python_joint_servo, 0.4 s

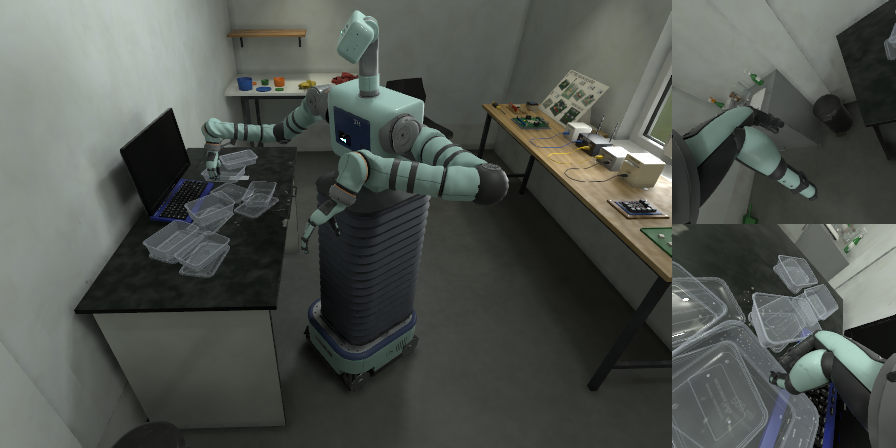R joints 9 49 21 80 101 -109 -24, 389 -534 106, -15 -14 -98, 72 66 -20, 0, tips 14 32 104, 19 41 105, 4 41 105. L joints 38 91 -26 134 89 -84 83, 420 301 302, 0 -1 -100, -100 0 0, 81, tips 13 10 103, 18 -89 104, 3 -90 105. Torso joints 280. Base. Camera 838 931 881, -48 -66 -57, -81 59 0
right.servo_j([0.161, 0.848, 0.372, 1.397, 1.755, -1.900, -0.425])
right.gripper.move(0.000)
right.move_thumb(0.014, 0.032, 0.104)
right.move_index(0.019, 0.041, 0.105)
right.move_middle(0.004, 0.041, 0.105)
left.servo_j([0.662, 1.582, -0.451, 2.334, 1.556, -1.463, 1.454])
left.gripper.move(0.081)
left.move_thumb(0.013, 0.010, 0.103)
left.move_index(0.018, -0.089, 0.104)
left.move_middle(0.003, -0.090, 0.105)
torso.move(0.280)
base.move(0.000, 0.000, 0.000)

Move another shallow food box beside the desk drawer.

right.servo_j([0.158, 0.847, 0.376, 1.393, 1.757, -1.899, -0.432])
right.gripper.move(0.001)
right.move_thumb(0.015, 0.048, 0.097)
right.move_index(0.017, 0.032, 0.101)
right.move_middle(0.004, 0.036, 0.102)
left.servo_j([0.669, 1.582, -0.453, 2.342, 1.558, -1.472, 1.466])
left.move_middle(0.003, -0.089, 0.105)
base.move(-0.018, -0.032, -0.128)
